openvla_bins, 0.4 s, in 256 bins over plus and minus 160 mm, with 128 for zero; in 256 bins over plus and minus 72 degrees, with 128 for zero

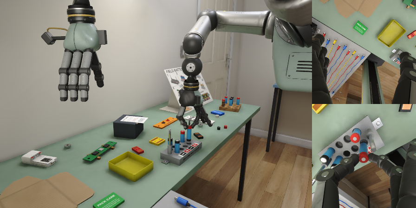R 136 84 876, 0 96 28, 92 -11 36, 13, tips 0 -17 145, 23 84 143, 0 14 146, -23 84 143. L -165 -41 531, 1 96 27, 13 -27 95, 126, tips 0 76 145, 23 -74 147, 0 -74 147, -23 -74 147. Base. Camera 428, -1 -96 -27

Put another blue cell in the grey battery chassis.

129 133 129 128 128 128 1 128 128 128 128 128 128 128 128 128 128 128 128 128 128 128 128 128 128 255 128 128 128 128 128 128 128 128 128 128 128 128 128 128 128
